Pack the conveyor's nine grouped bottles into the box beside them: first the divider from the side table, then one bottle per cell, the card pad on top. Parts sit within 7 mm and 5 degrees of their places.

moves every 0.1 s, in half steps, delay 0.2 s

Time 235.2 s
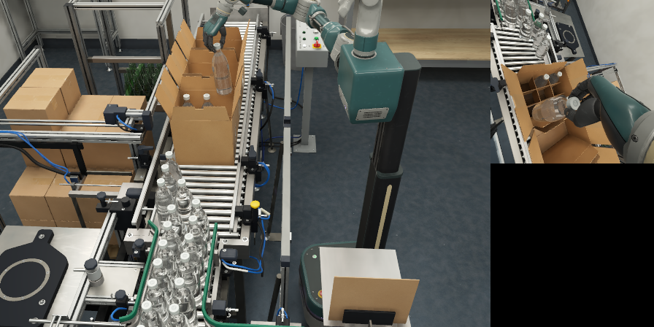C541 R466737703507599515419514444017t517534623i520568625m504564625r487561622l472562609e559709724

R504562498t500527488
R504546498
R505532497
R504518495
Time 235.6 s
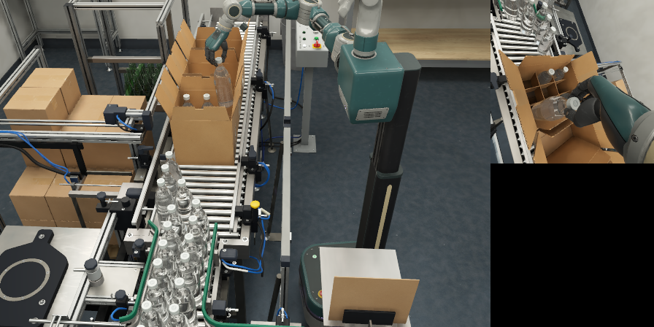C541 R467754704507599515419514443017t517534623i520568625m504564625r487561622l472562609e562713725

R504508495
hold
R503494497
hold
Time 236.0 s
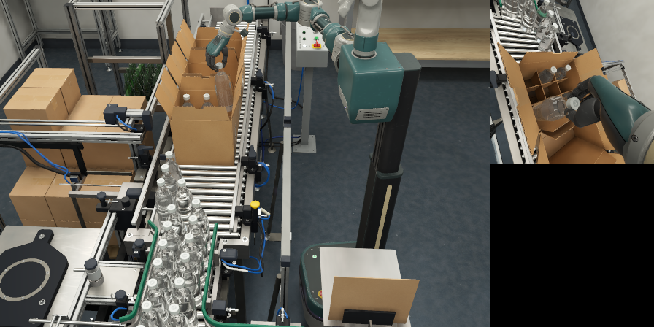C541 R467760704507599515419514443017t516534623i520568625m504564625r487561622l472562609e563714726

hold
Rt500527488
hold
hold
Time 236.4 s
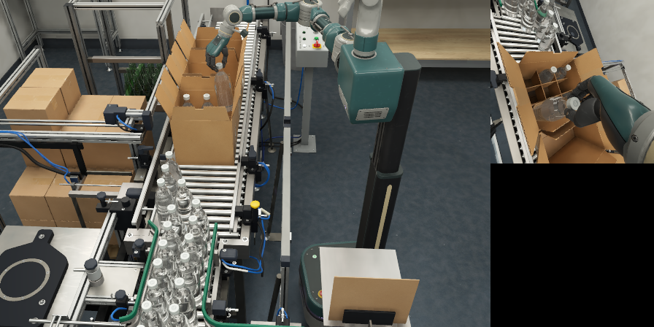C541 R467760704507599515419514443017t516534623i520568625m504564625r487561622l472562609e563714726

R502492494
hold
Rt499526488i500478492
hold
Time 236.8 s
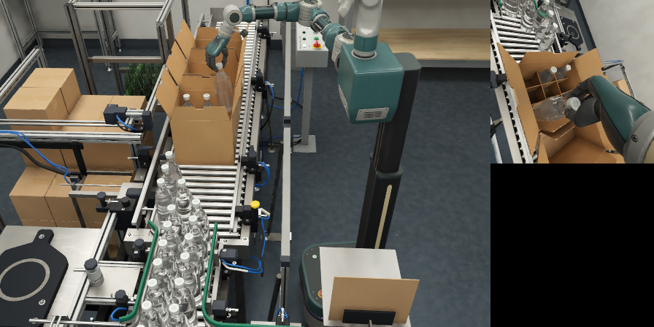C541 R467760704507599515419514443017t516534623i520568625m504564625r487561622l472562609e562714726

hold
hold
R503492500
R503494500t502527488i500478492
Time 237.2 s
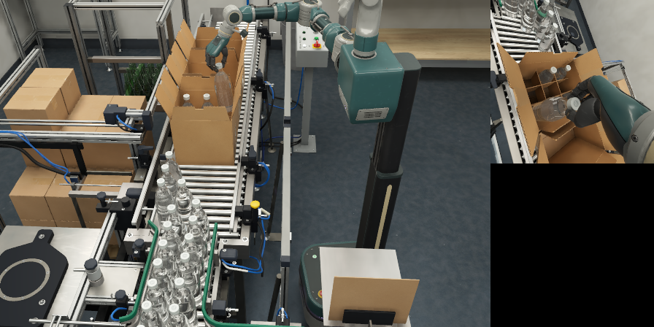C541 R467760704507599515419514443017t514534623i520567625m504564625r487561622l472562609e562714726

R502496501
R502498501
R502498504
R502498504
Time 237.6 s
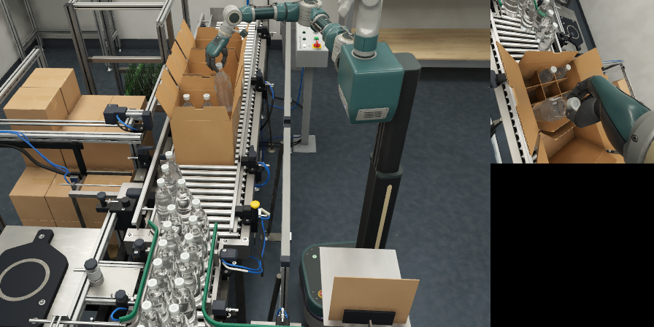C541 R467761704507599515419514443016t513534623i522567625m504565625r487561622l472562609e562714726

R502500504t504527488
R502502501
R502504501
R503504500
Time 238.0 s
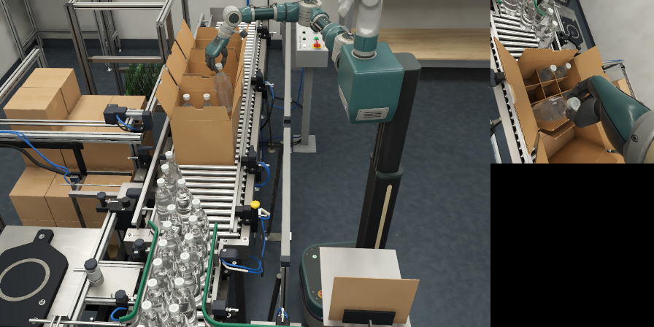C541 R466762706507599515419514443016t513534623i522567625m504565625r487561622l472562609e562714726

R504504498t504526489e497496497
R503504497e497496497
R503504497e494498498
R503504497e497500497
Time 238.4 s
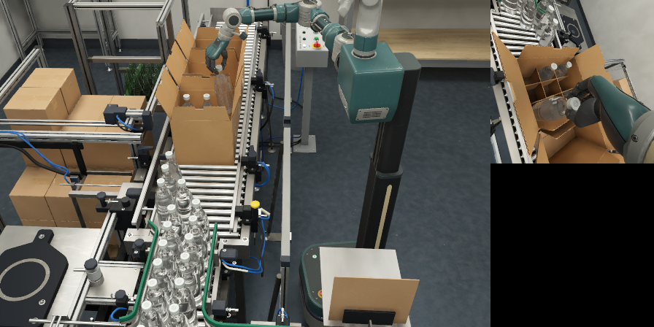C541 R466765706507599515419514443017t514534623i522567625m504565625r487561622l472562609e562714726

R504504495
R504502495
R505504497
R504504498
